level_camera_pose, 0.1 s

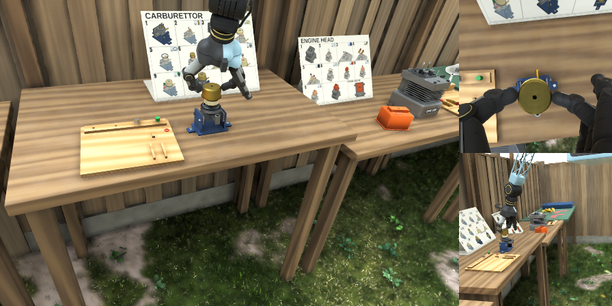R -17 369 841, -10 93 35, 96 0 26, 53, tips 0 -41 165, 30 100 174, 0 36 163, -30 105 172. Camera 503, 5 58 82, 100 -9 0
R496592460490593535596500526053t500500500i500500500m500500500r500500500

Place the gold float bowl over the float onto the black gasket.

R496594460490593535596501526038t500504499m500495499r500506495
